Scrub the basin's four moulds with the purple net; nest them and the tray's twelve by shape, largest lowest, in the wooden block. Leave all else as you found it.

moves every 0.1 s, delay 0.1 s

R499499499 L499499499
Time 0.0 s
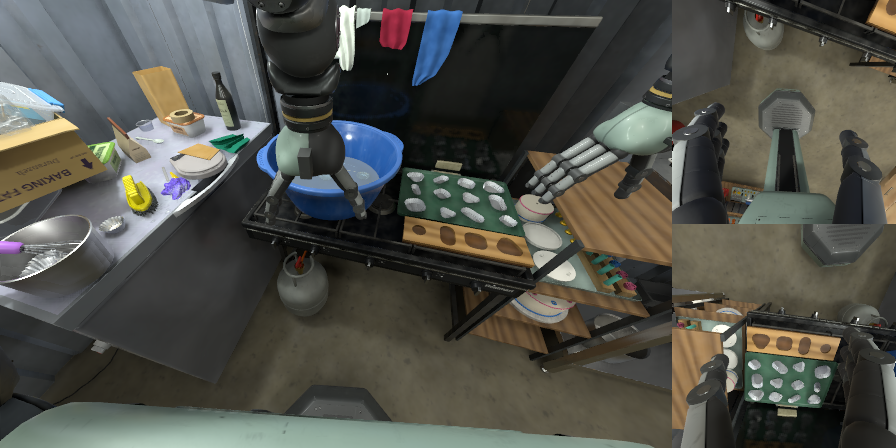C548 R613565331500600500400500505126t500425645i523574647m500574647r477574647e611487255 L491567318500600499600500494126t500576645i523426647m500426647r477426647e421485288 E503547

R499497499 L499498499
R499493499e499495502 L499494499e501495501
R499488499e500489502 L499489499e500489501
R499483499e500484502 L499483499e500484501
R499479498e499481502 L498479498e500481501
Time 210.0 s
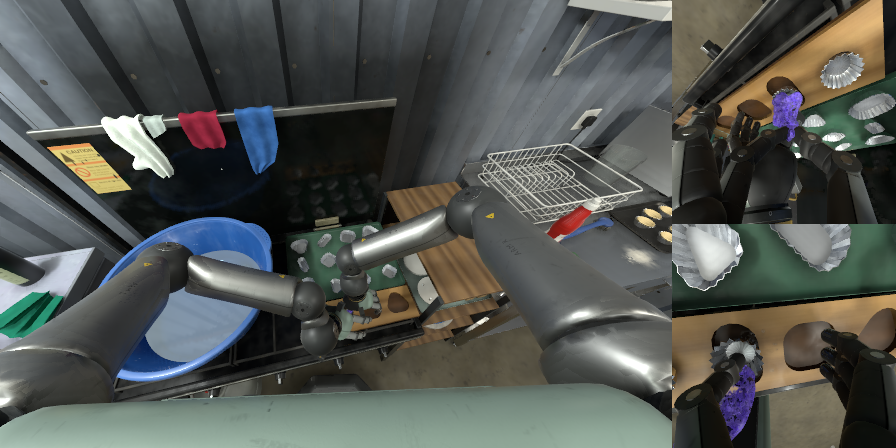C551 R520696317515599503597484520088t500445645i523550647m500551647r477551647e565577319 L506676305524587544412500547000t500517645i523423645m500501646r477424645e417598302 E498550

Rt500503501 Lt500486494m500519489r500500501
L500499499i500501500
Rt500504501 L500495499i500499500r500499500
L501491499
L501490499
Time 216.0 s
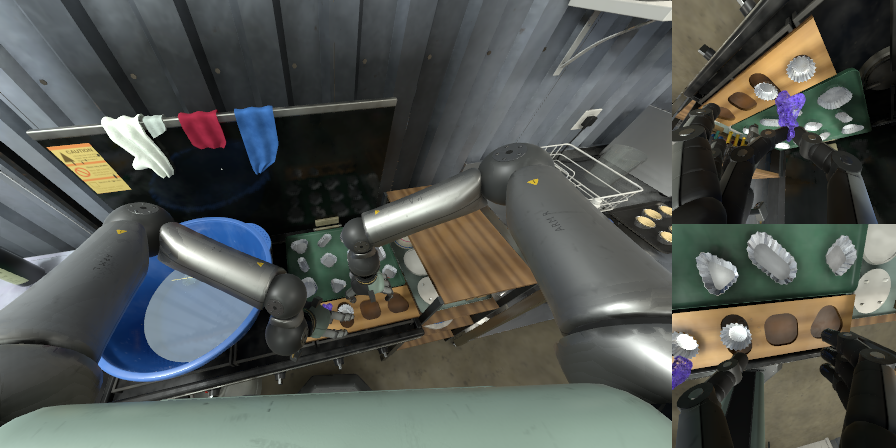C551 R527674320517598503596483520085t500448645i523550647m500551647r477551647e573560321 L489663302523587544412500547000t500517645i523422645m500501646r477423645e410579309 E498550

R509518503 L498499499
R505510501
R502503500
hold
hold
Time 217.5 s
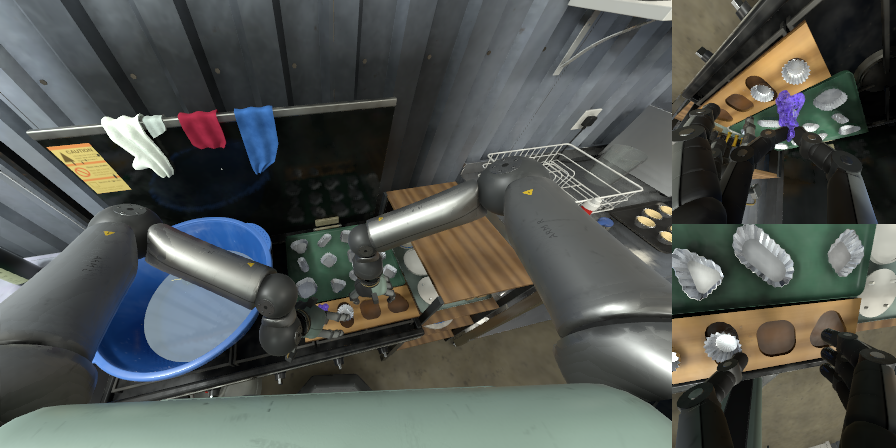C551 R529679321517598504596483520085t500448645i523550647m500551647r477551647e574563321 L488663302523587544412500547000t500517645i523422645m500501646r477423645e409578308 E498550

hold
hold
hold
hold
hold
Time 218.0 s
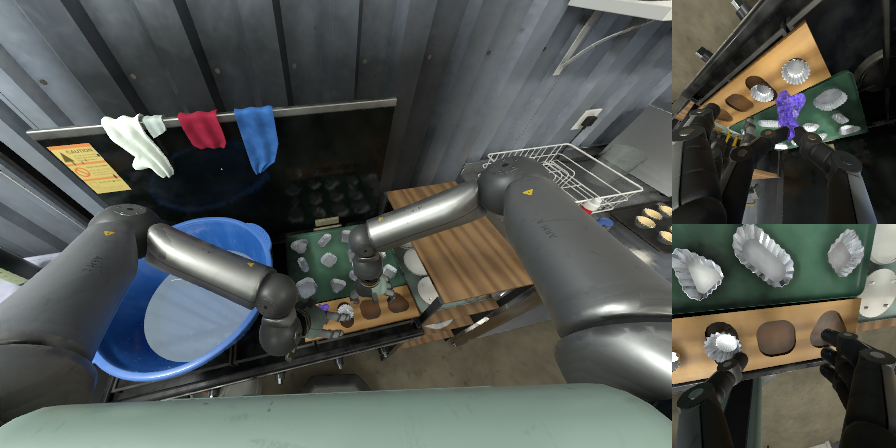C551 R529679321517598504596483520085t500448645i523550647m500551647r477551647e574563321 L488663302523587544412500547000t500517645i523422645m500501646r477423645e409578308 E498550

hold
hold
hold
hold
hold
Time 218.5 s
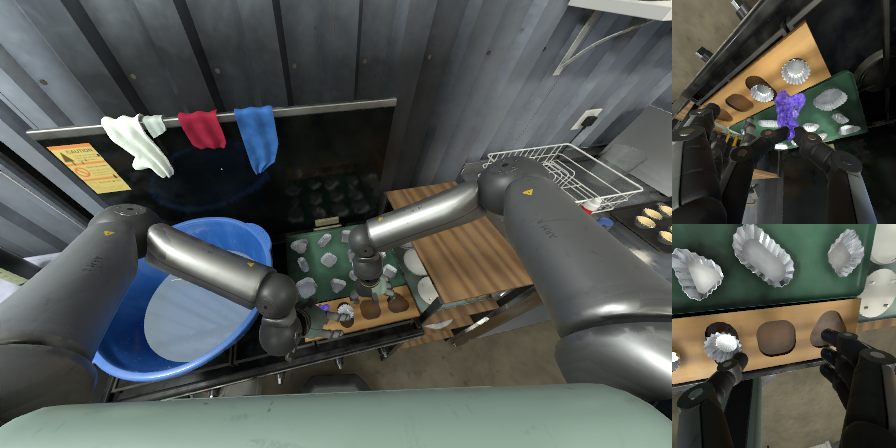C551 R529679321517598504596483520085t500448645i523550647m500551647r477551647e574563321 L488663302523587544412500547000t500517645i523422645m500501646r477423645e409578308 E498550

hold
hold
hold
hold
L495503499496500502500
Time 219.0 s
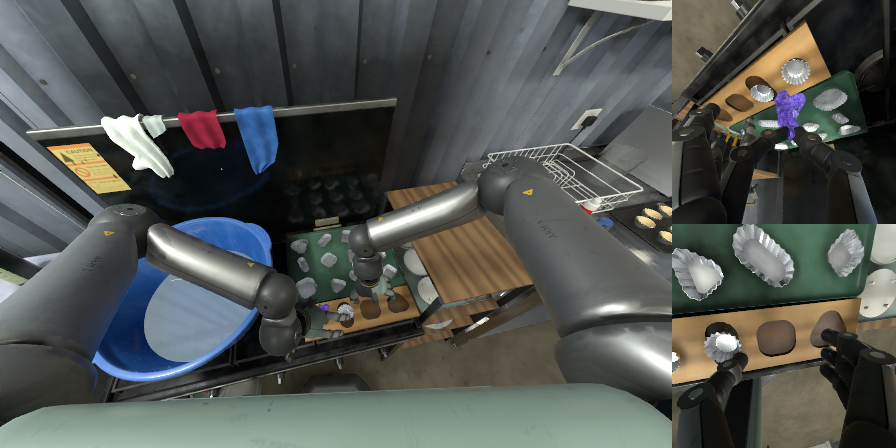C551 R529679321517598504596483520085t500448645i523550647m500551647r477551647e574563321 L488663302523587544412500547000t500517645i523422645m500501646r477423645e409578308 E498550

L489508499492500504500
L487510499490500505500
L488510499490500505500
L493506499494500504500
hold
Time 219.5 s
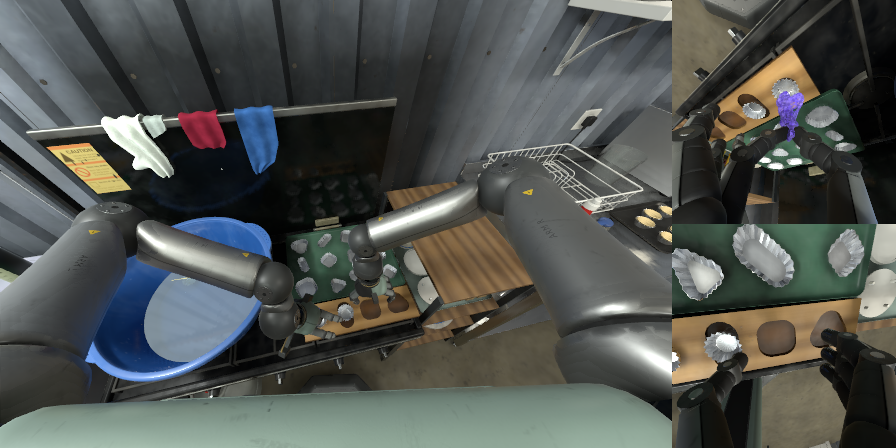C551 R529679321517598504596483520085t500448645i523550647m500551647r477551647e574563321 L482668302516594531412500547000t500517645i523422645m500501646r477423645e405576307 E498550

hold
hold
hold
hold
hold
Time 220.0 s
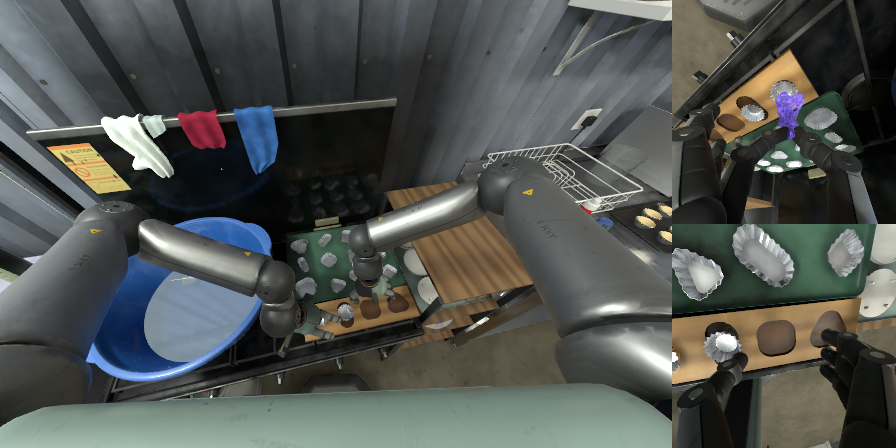C551 R529679321517598504596483520085t500448645i523550647m500551647r477551647e574563321 L482668302516594530412500548000t500517645i523422645m500501646r477423645e406576308 E498550

hold
hold
hold
R490499497501500499500 L498504496504500497500
R481500495501500497500 L495509493508500495500
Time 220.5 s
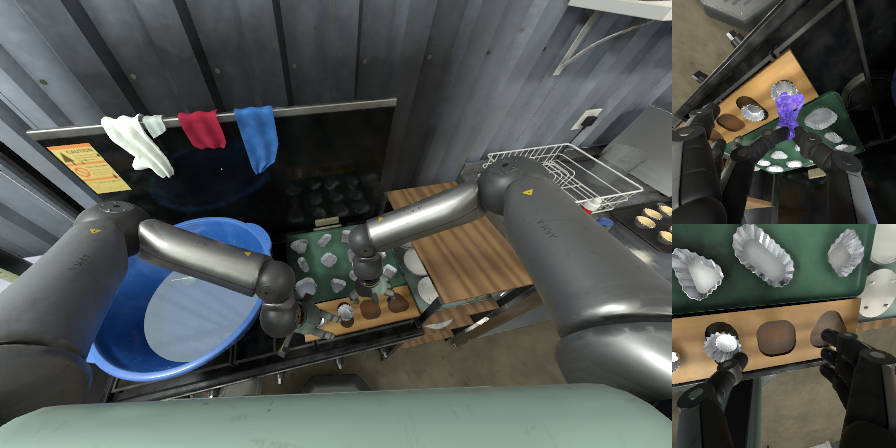C551 R529679321517598504596482520085t500448645i523550647m500551647r477551647e574563321 L483668302517594531412500548000t500517645i523422645m500501646r477423645e406576308 E498550

R477500495501500496500 L493510492509500495500t500484493m500521487
R478499495501500497500 L494509493508500496500t500481492m500525484
R479499495501500497500 L495507494507500497500t500477489m500530478e474503481
R480500496501500497500 L497503497t500474487m500534474e482500487
R479500496501500497500 L499499499t500472485m500537470e492498495
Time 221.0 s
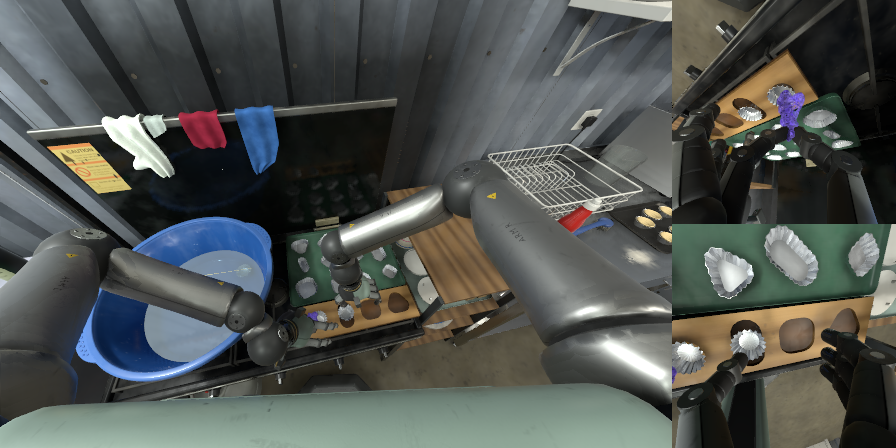C551 R516680319524597505595476520085t500448645i523550647m500551647r477551647e557566322 L480673300523587544412499547000t500517645i523422645m500501646r477423645e391582297 E498550

R486500497 Lt500476488i500501501m500531477r500501500e498498500
Lt500482492i500504502m500524484r500503501
R501499499 Lt500486494i500503501m500519489r500502501
Li500501500r500500501
Li500499499r500499499
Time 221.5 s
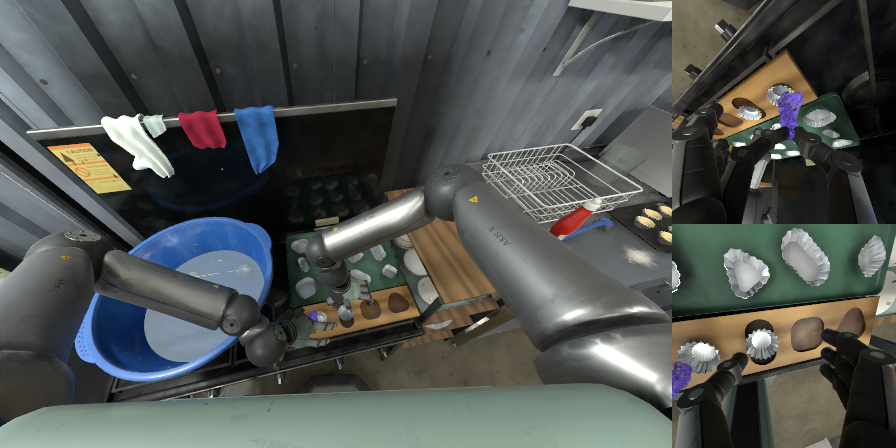C551 R512680318525597506595474520085t500448645i523550647m500551647r477551647e552567321 L480673299523587544412500547000t500517645i523425646m500501646r477424646e391582296 E498550

Li500498499r500499499
R501500499 Lr500499499
R502500500
Li500499500r500499500
hold
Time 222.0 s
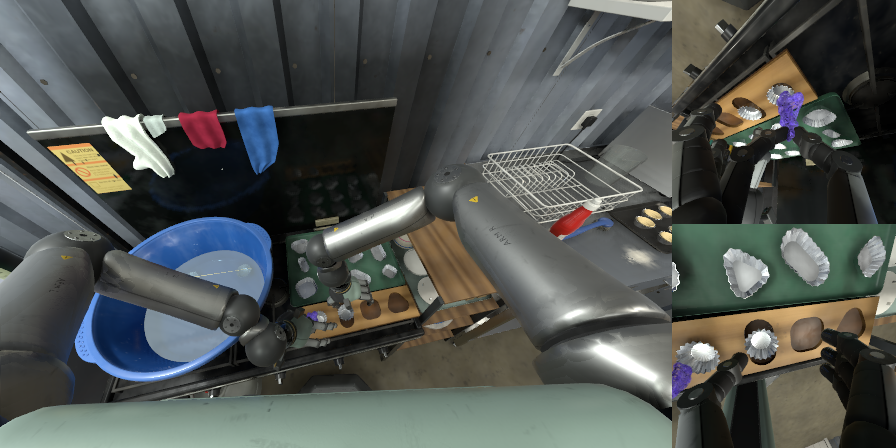C551 R513680318525597506595474520085t500448645i523550647m500551647r477551647e552567321 L480673299524587544412500547000t500517645i523423645m500501646r477423645e391582296 E498550

hold
L507498504
L514498508
L514503508
L510510505
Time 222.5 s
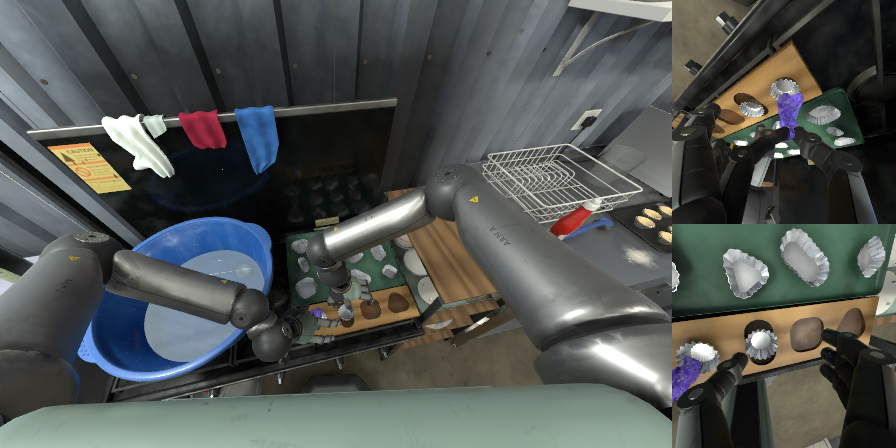C551 R513680318525597506595474520085t500448645i523550647m500551647r477551647e552567321 L484673302523587544412500548000t500517645i523423645m500501646r477423645e395585298 E498550

L505514502
L501515499
L499514498
L499514498
L499514498
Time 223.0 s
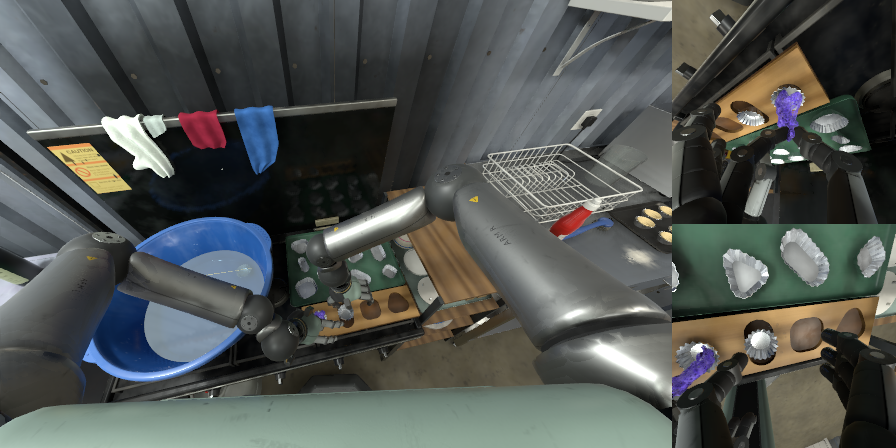C551 R513680318525597506595474520085t500448645i523550647m500551647r477551647e552567322 L485680303523587544412500547000t500517645i523423645m500501646r477423645e397586299 E498550

R500500498 L499514497e502504499
R493501495 L499514497e498509494
R486501493 L499514496e496512491
R483501492 L499513496e497511492
R483502492 L499512497e499509494
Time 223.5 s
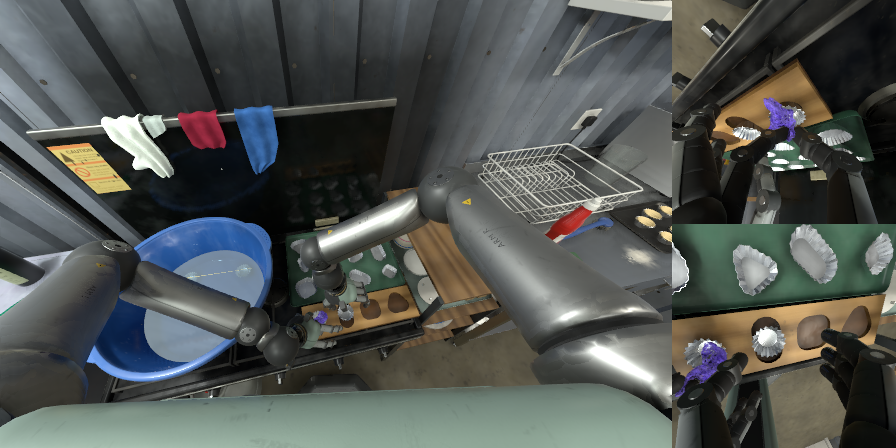C551 R509680317525597506595474520085t500448645i523550647m500551647r477551647e549568321 L484688301523587544412500547000t500517645i523423645m500501646r477423645e397589297 E498550

R490501494 L500508498
R497500497
hold
hold
R495503497 L500499499
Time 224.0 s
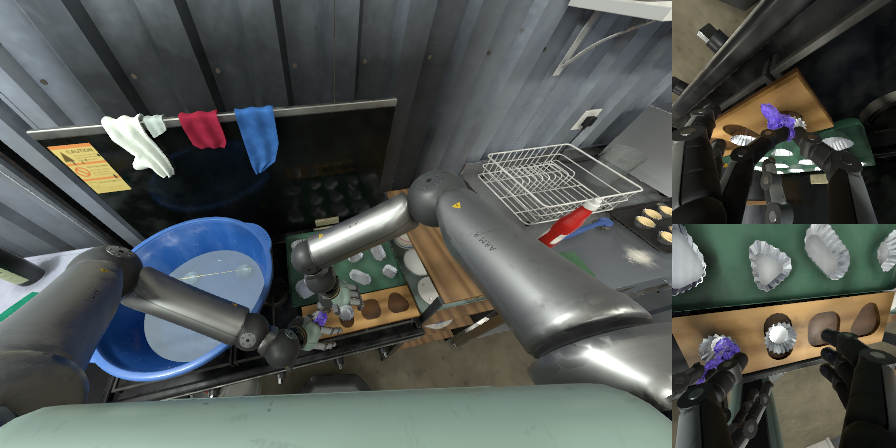C551 R505681315525597506595474520085t500448645i523550647m500551647r477551647e544569320 L484691301524587544412500547000t500517645i523423645m500501646r477423645e397592296 E498550

R488507495
R484511493
R484514494
R489516495 L501501500e498503497
R496517497 L501502500e497505494
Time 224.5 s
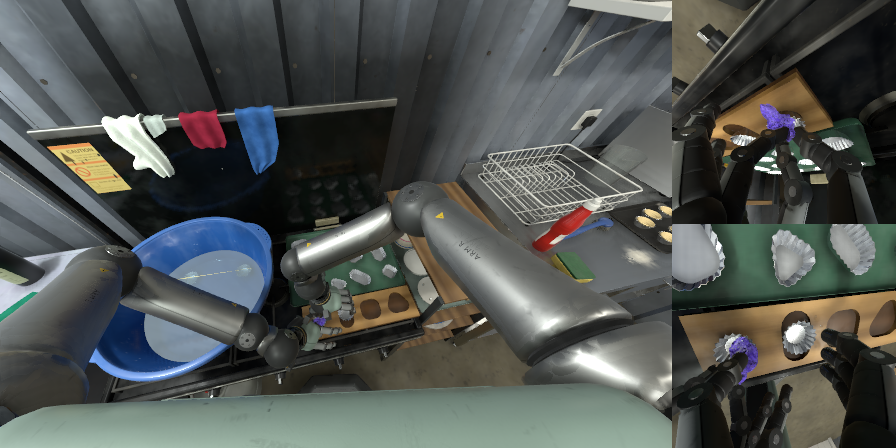C551 R498687313525597505595474520085t500448645i523550647m500551647r477551647e538573318 L484691301524587544412500547000t500517645i523423645m500501646r477423645e397592296 E498550

R500515499 L501503499e496506493
R500513499 L501503499e497506494
R501511499 L501502500e498504496
R501509499 L501502500
hold
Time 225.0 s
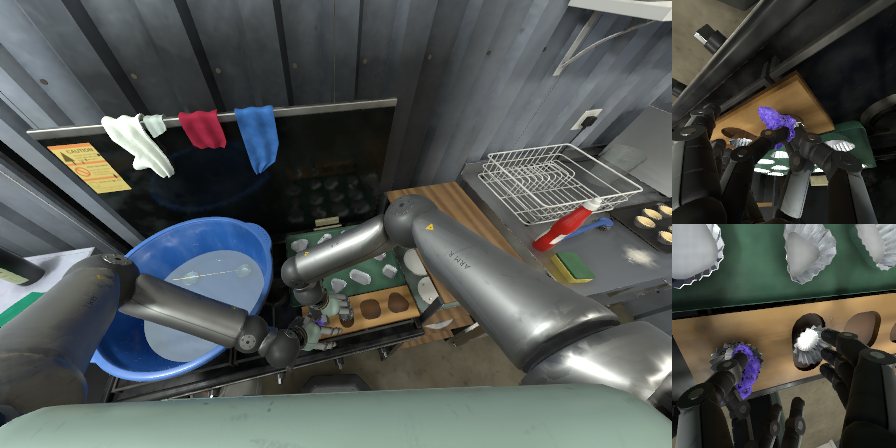C551 R497694312525597506595474520084t500449645i523550647m500551647r477551647e535579315 L484693302524587544412500547000t500517645i523423645m500501646r477423645e396595293 E498550

R502503499
Rt500498500 L501500500
hold
Rt500497500
hold
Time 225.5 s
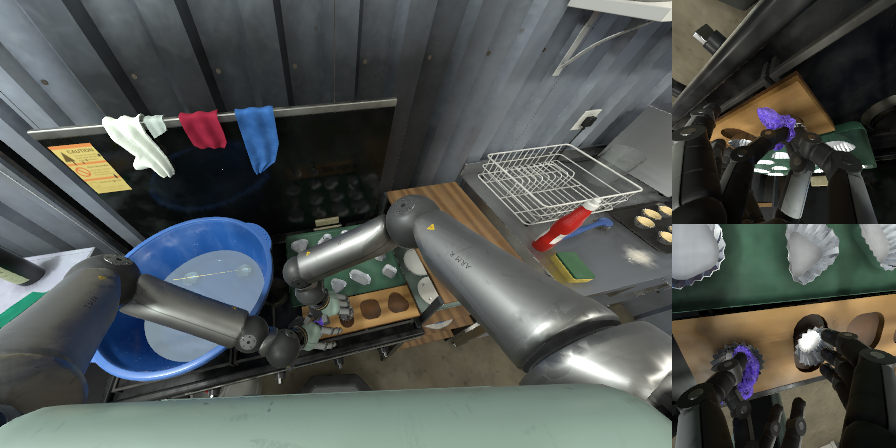C551 R497694313524597505595476520084t500449645i523550647m500551647r477551647e536579316 L484693302524587544412500547000t500517645i523423645m500501646r477423645e396595293 E498550

hold
Rt500496500 L501500500
hold
hold
R495502498 L496500499
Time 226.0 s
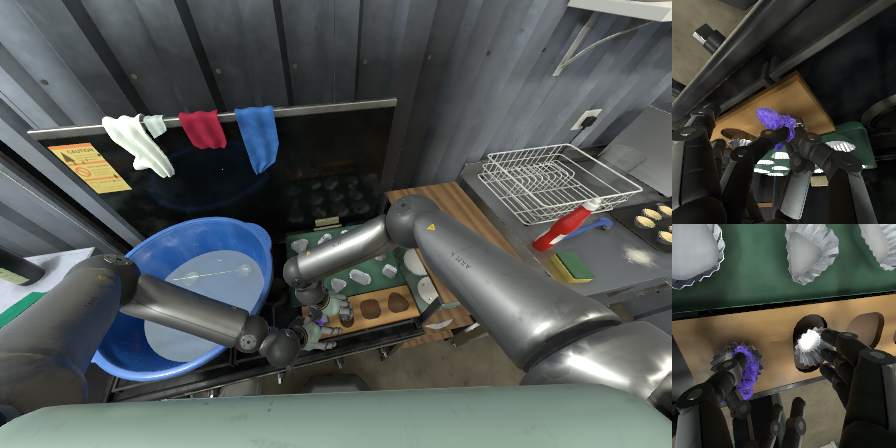C551 R497694313524597505595476520084t500449645i523550647m500551647r477551647e536579316 L484693302524587544412500547000t500517645i523423645m500501646r477423645e396595293 E498550

R489502496 L491499498e490499493
R491502496t500495501 L492499498
R498502497 L499500499
R513502501t500493501 L512500502e505509497
R524502503t500493500 L520500503
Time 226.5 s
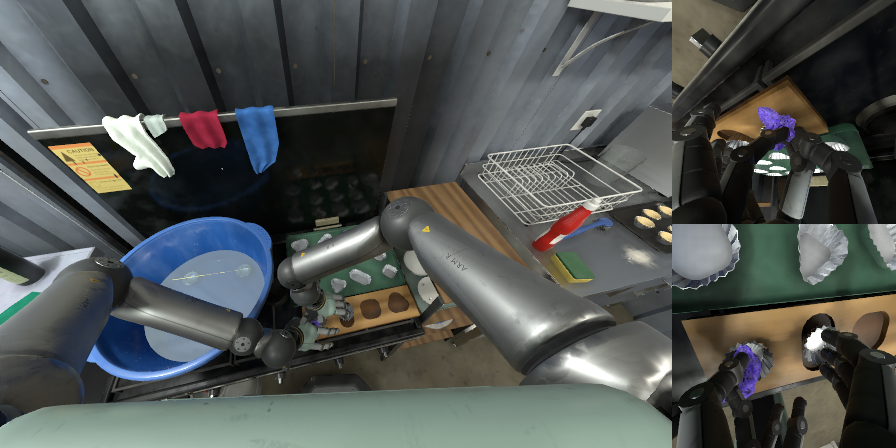C551 R495694312524597506595475520083t500450645i523550647m500551647r477551647e534579315 L482693302524587544412500547000t500517645i523423645m500501646r477423645e394594291 E498550

R521503502t500495500 L516499503t500484493m500521487
R508503500 L505499501t500486494m500519489
R491503496t500501500 L490500498t500484493m500521487
R479503494t500503500 L481500495t500481492m500525484
R482503494t500501500 L485500496t500486494m500519489
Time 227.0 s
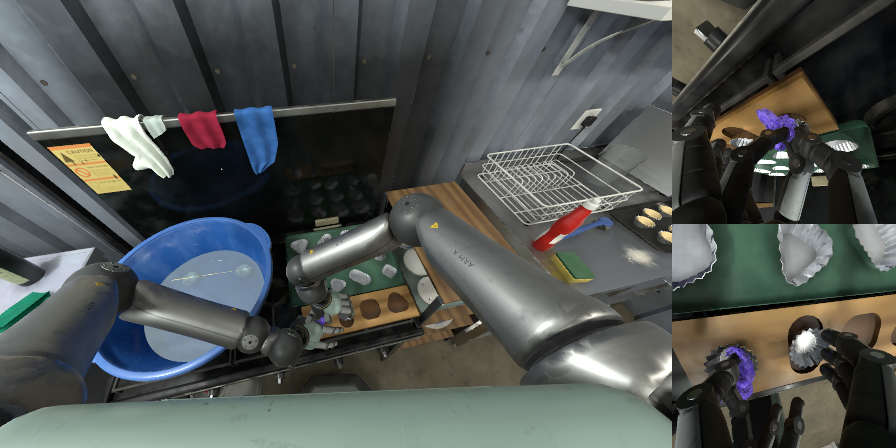C551 R497694313523597505595476520087t500446645i523550647m500551647r477551647e537579316 L484693302523587544412500547000t500517645i523423645m500501646r477423645e394597290 E498550

R495502497 L496499499
R513502501 L511499502
R524502503 L521500503
R521503502 L517500503
R508503499t500499500 L505499500
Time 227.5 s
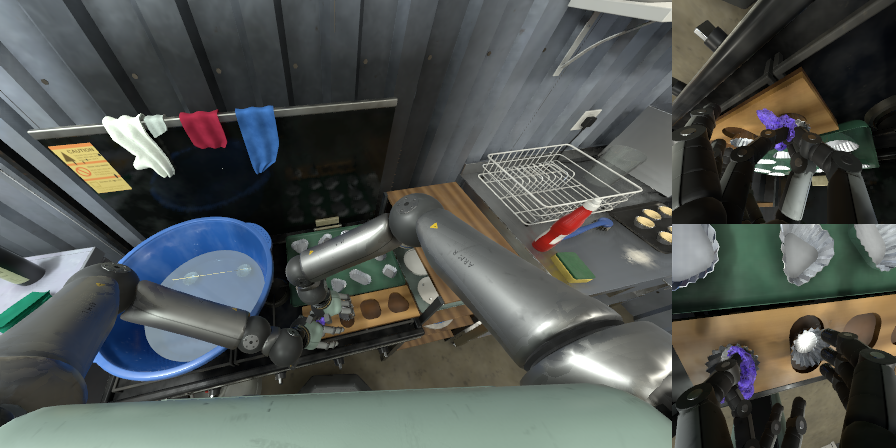C551 R499694313523597505595476520088t500445645i523550647m500551647r477551647e539579317 L487693303523587544412500547000t500517645i523423645m500501646r477423645e396598290 E498550

R491502496t500501500 L490499497
R479502494t500502500 L481500496
R483502495t500501500 L485500496
R496502497 L496500498
R513502501t500497500 L511500502e508503505
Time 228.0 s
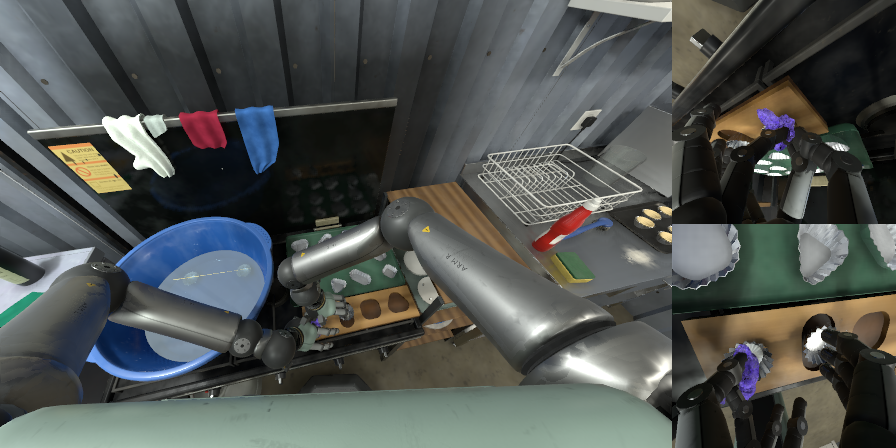C551 R494694312524597505595475520083t500450645i523550647m500551647r477551647e534580315 L482693301524587544412500547000t500517645i523423645m500501646r477423645e393596289 E498550

R524502503 L521500504
R521502502 L517499503
R508502499t500499501 L505499500
R491502496 L490499497t500484493m500521487
R479502494t500503501 L480500496t500481492m500525484
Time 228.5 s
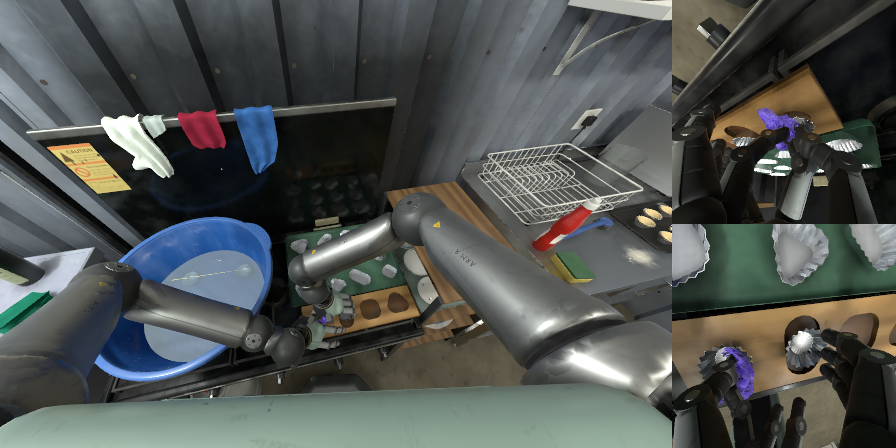C551 R498694313524597505595476520086t500447645i523550647m500551647r477551647e537579316 L485693302523587544412500547000t500517645i523423645m500501646r477423645e394597290 E498550

R483502495 L485500496t500486494m500519489
R496502497 L496500499
R513502501 L512500502
R525502503t500496501 L521499504
R521502502 L516499503
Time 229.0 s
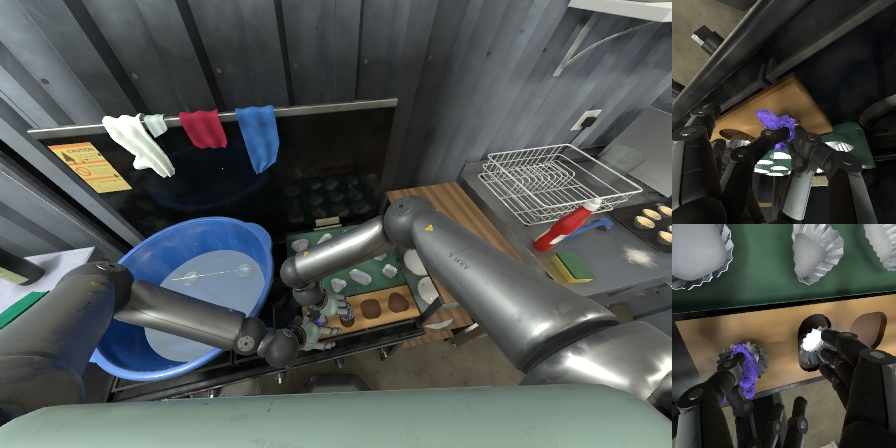C551 R497694313524597506595475520085t500448645i523550647m500551647r477551647e536579316 L485693302524587544412500547000t500517645i523423645m500501646r477423645e394596290 E498550

R507503500t500499500 L505500500
R491503497 L490500497
R480503494 L481500495e489488500
R483502494t500499500 L485500496
R496502497 L496499499
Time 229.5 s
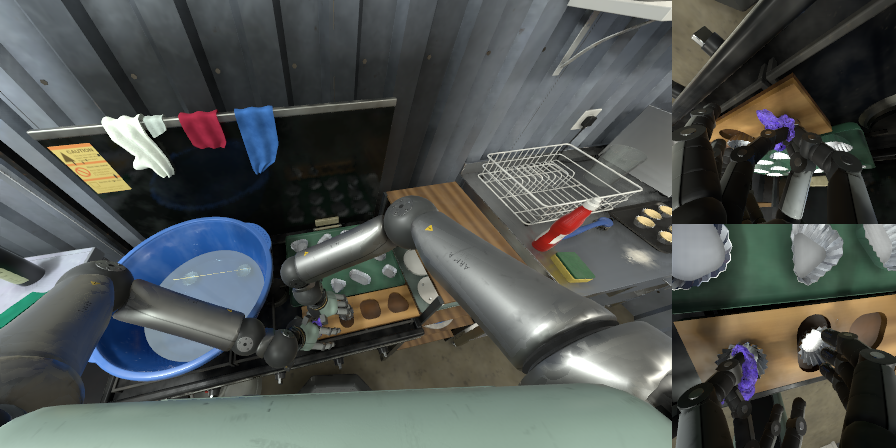C551 R494694312524597505595476520083t500450645i523550647m500551647r477551647e535579315 L482693302524587544412500547000t500517645i523423645m500501646r477423645e393596290 E498550

R513502501 L511499502
R524502503t500496500 L521500503
R521502502 L517500503
R508502500 L505499500
R491502497 L490499497
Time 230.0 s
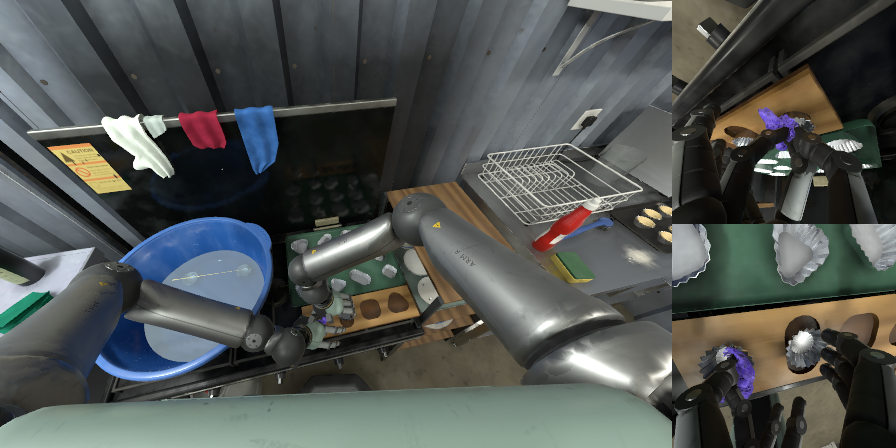C551 R499694313523597505595476520089t500444644i523550647m500551647r477551647e539579317 L486693302523587544412500547000t500518645i523423645m500501646r477423645e396598291 E498550

R479502494t500503501 L480500496t500483493m500523486
R482502494t500501501 L485500496t500486494m500519489
R495502497 L496500499
R514502501 L511500502e508504504
R525502503t500495500 L521500504e514508505
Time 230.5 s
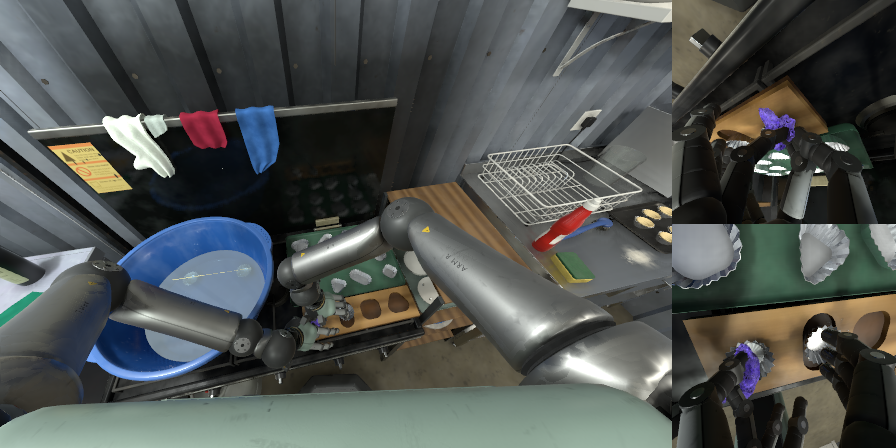C551 R495694312524597505595475520083t500450645i523550647m500551647r477551647e534580315 L482693302524587544412500547000t500518645i523423645m500501646r477423645e393595290 E498550

R521503503 L517499503t500484493m500521487
R508503500 L505499500t500486494m500519489
R491502496 L490500497
R480502494t500503500 L481500495e484493493
R483502495 L485500496e487496493
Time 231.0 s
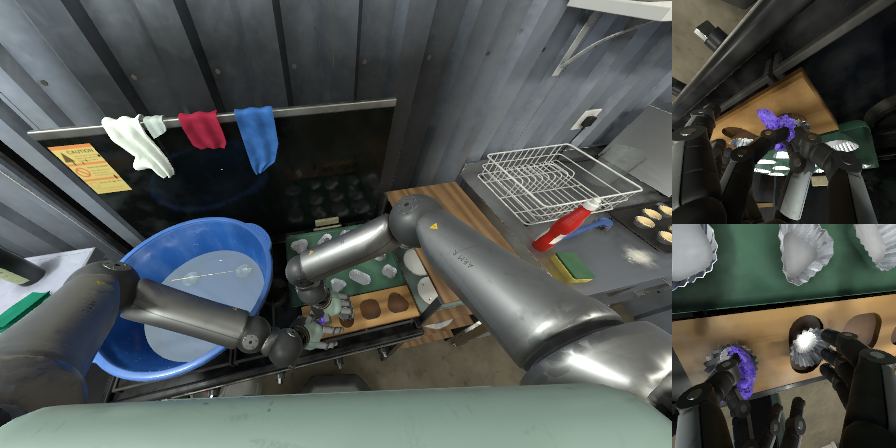C551 R496694312524597505595476520084t500449645i523550647m500551647r477551647e535580315 L483693302524587544412500547000t500518645i523423645m500501646r477423645e393596290 E498550

R495502497 L496499499e495500496
R513502501 L511499502e504508497
R525502503t500496500 L521500503e510513498
R521502502 L516500502
R507502500 L505499500
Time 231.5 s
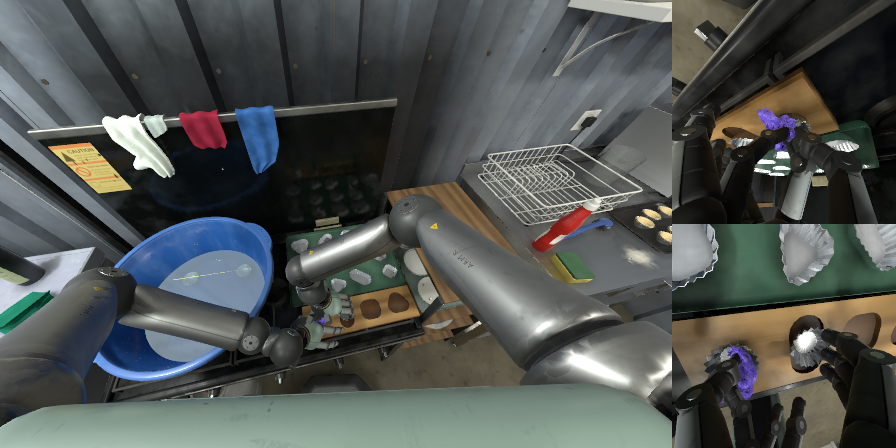C551 R500694313524597505595476520087t500446644i523550647m500551647r477551647e538579316 L487693303524587544412500547000t500518645i523423645m500501646r477423645e394599289 E498550

R491502497 L489500498
R480502494t500503501 L481500496
R483502494 L486500496
R493502496
Rt500496501 L500499499
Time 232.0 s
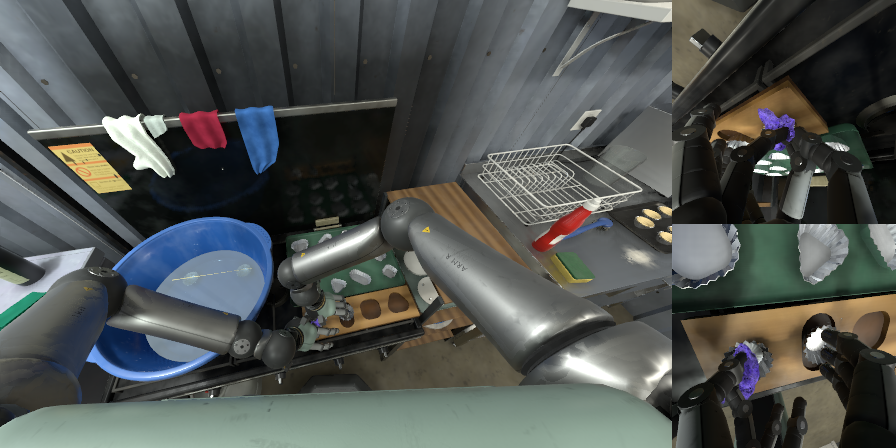C551 R494694312524597505595475520082t500451645i523550647m500551647r477551647e534580315 L482693302524587544412500547000t500518645i523423645m500501646r477423645e392597288 E498550

Rt500495501
Rt500494501
Rt500494500
hold
Rt500494500 L501500500
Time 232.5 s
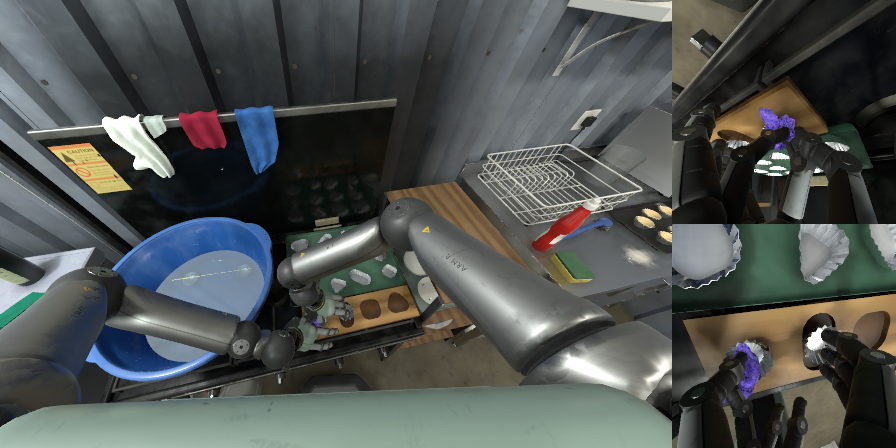C551 R494694312524597505595476520083t500450646i523550647m500551647r477551647e534580315 L481693302524587544412500547000t500518645i523423645m500501646r477423645e391597288 E498550

Rt500493499
R506503500 L505500500
R518503502t500493499 L515500502
R524502503t500494499 L520499504
R517503501 L513499503t500483493m500522486
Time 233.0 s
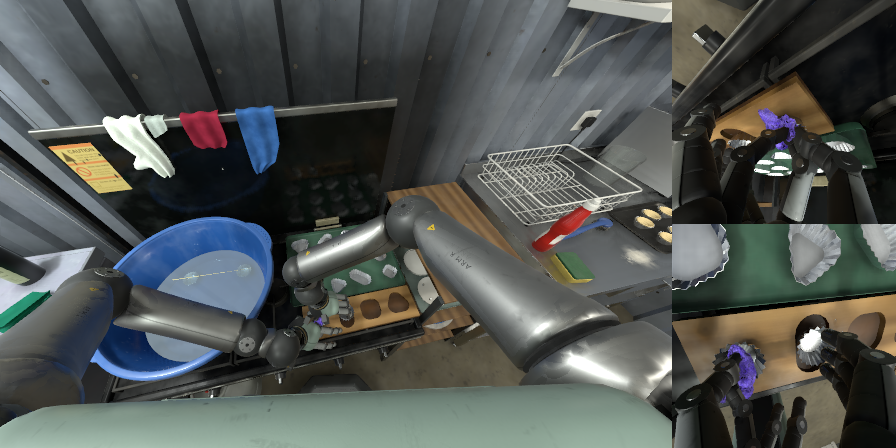C551 R498694313524597506595476520089t500444645i523550647m500551647r477551647e537579316 L485693302524587544412500547000t500518645i523423645m500501646r477423645e393598288 E498550

R503503499t500499500 L501499500t500484494m500520488
R486502495t500502501 L486500497
R479502494t500503501 L481500495t500484493m500521487e488489499
R485502495 L488499496t500486494m500519489e493492501
R501502498 L501500500
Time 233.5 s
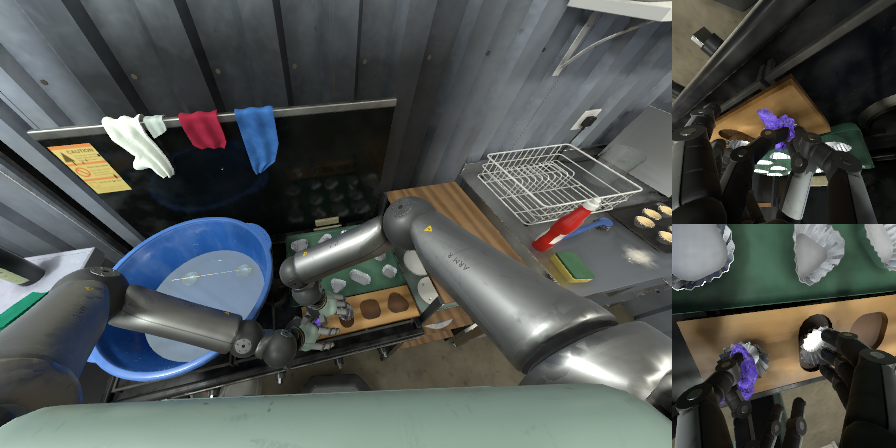C551 R494694312524597505595475520084t500449645i523550647m500551647r477551647e534580315 L482693302524587544412500547000t500517645i523423645m500501646r477423645e392596288 E498550

R518502501t500497500 L515500503
R525502503 L521500503
R517503501 L514499502t500485494
R502502499 L500499499t500486494
R487502496t500503501 L486500497t500485494m500520488
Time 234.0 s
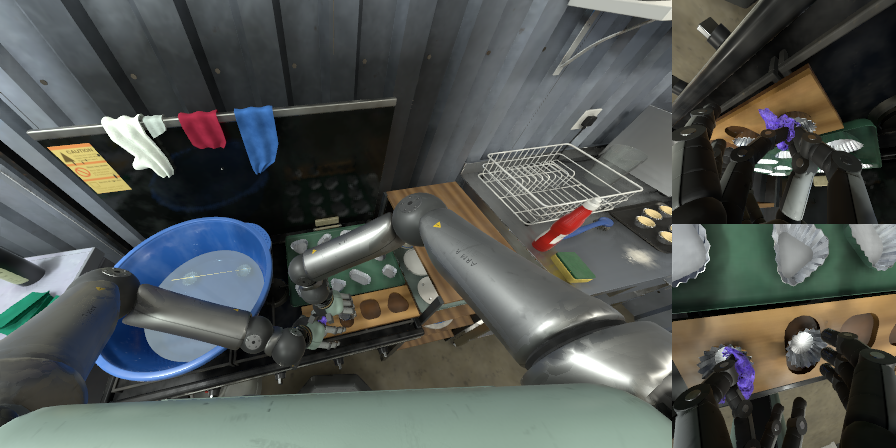C551 R499694313523597505595476520089t500444644i523550647m500551647r477551647e539579317 L487693302523587544412500547000t500517645i523423645m500501646r477423645e395599289 E498550

R480502494t500503501 L481500496t500484493m500521487
R486502495 L488500496t500486494m500519489
R501502498 L501500500
R518502502 L515499503
R525502503t500497500 L520499503e514508505
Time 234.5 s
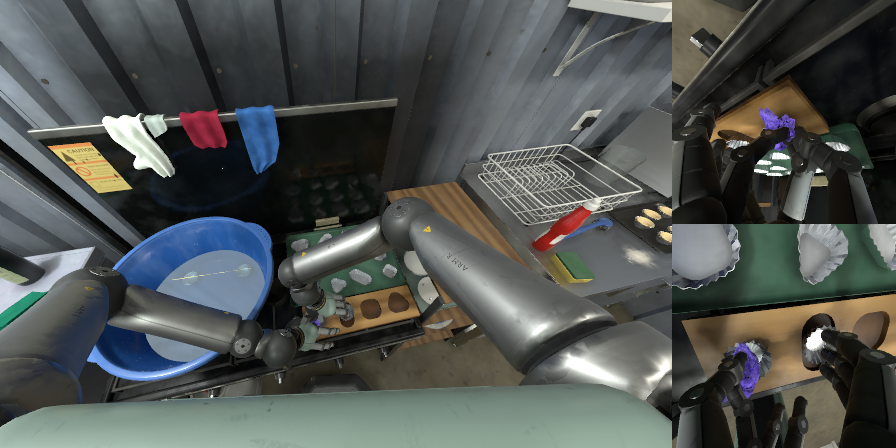C551 R497694313524597506595475520084t500449645i523550647m500551647r477551647e537579316 L484693302524587544412500548000t500517645i523423645m500501646r477423645e393598288 E498550

R518503501t500498500 L514500502t500485494
R503503499 L501500499
R487502496 L486500496m500520488
R479502494t500503501 L481499496t500484493m500521487
R486502495t500501500 L487499497t500486494m500519489
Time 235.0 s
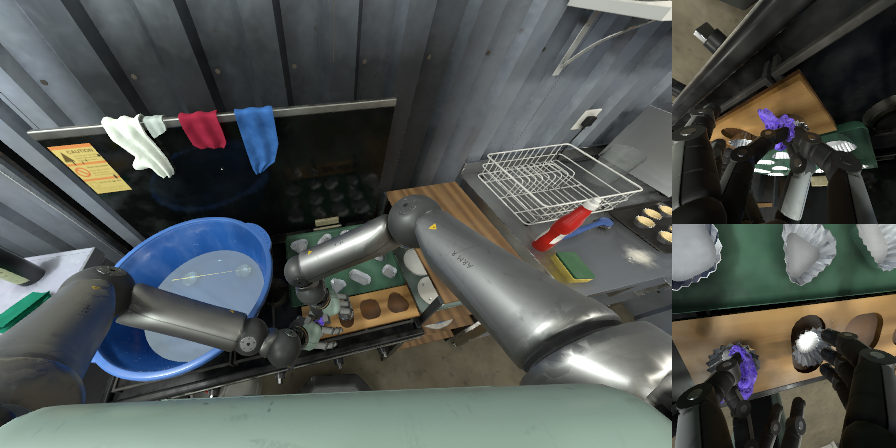C551 R495694312524597505595476520084t500449645i523550647m500551647r477551647e534580315 L482693302524587544412500547000t500517645i523423645m500501646r477423645e392597288 E498550

R501502498 L500500500
R518502502t500497500 L516500502
R526502503t500497500 L521500503
R518502502 L514499502t500485494
R503502499t500499500 L500499499
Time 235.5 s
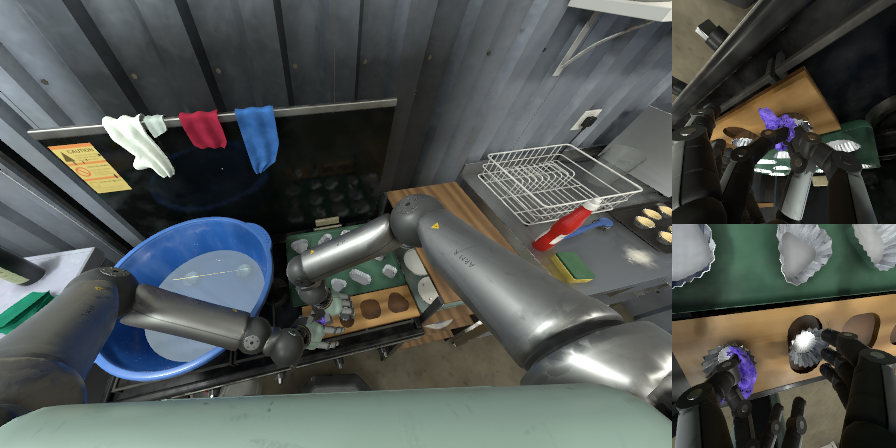C551 R500694313523597505595476520087t500446645i523550647m500551647r477551647e538579316 L487693303524587544412500547000t500517645i523423645m500501646r477423645e394599289 E498550

R486502496 L486500497m500520488
R479502494t500503501 L481500496t500486494m500519489e488488500
R486502495 L488499497
R502502498 L501499500
R518502502t500496500 L515500502
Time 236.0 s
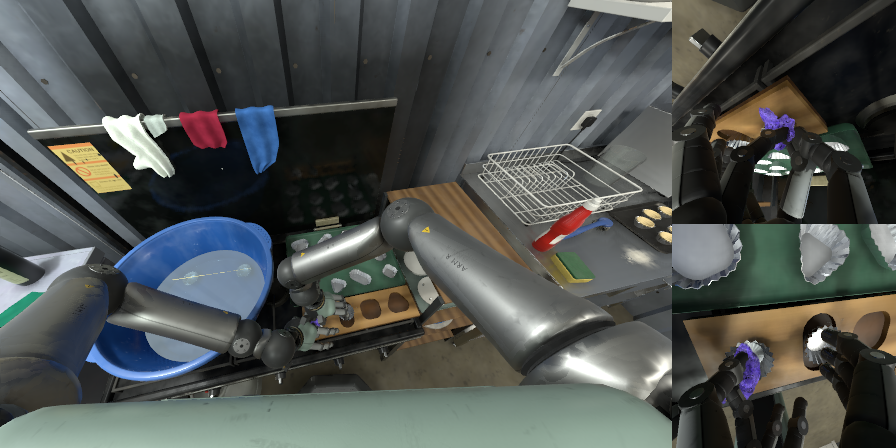C551 R494694312524597505595475520082t500451645i523550647m500551647r477551647e534580315 L482693302524587544412500547000t500517645i523423645m500501646r477423645e392596289 E498550

R525502503t500496500 L520500503
R518502502 L514500502t500485494
R503502499 L500500499
R487502496 L486500497m500520488
R479502494t500502501 L481499496t500486494m500519489
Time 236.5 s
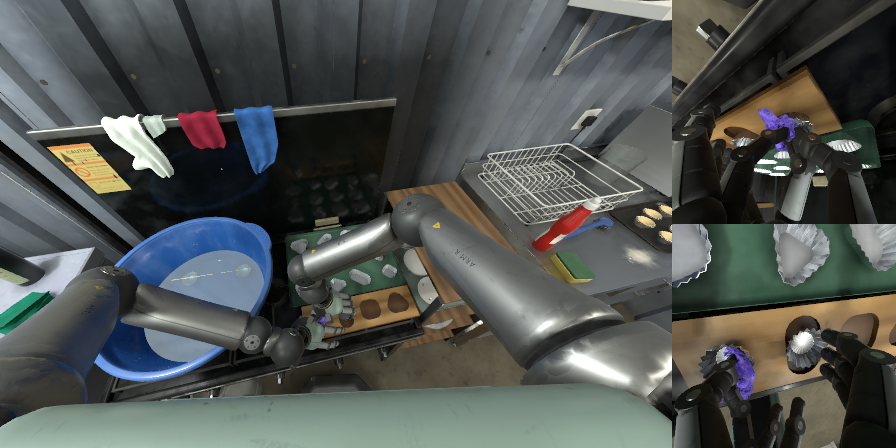C551 R499694313524597505595476520087t500446645i523550647m500551647r477551647e538579316 L485693302523587544412500547000t500517645i523423645m500501646r477423645e394599289 E498550

R486502495t500500501 L488499496
R501502498t500498500 L501500499
R518502502 L516500503e511506505
R526502503t500496500 L521500504
R518503502t500498500 L513499502t500485494
